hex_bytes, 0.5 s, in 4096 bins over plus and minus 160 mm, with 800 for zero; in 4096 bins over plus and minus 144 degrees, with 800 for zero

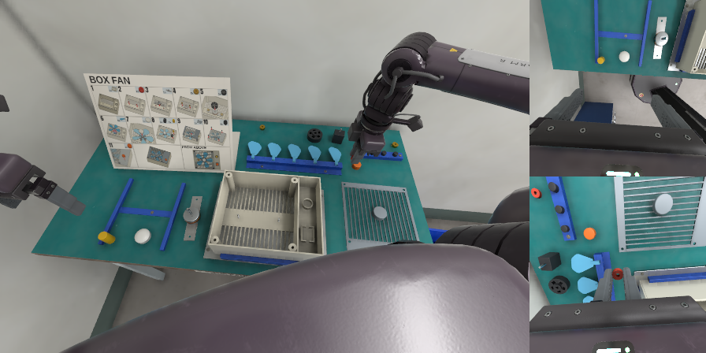R 258 513 392, 0 100 0, -10 0 -100, 17. L -381 354 167, 0 100 0, 99 0 -11, 110. Base. Camera 652, 0 85 53, 100 0 0

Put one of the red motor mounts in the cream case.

29DAC4801800800800F017FE7FC801800800800000800800800
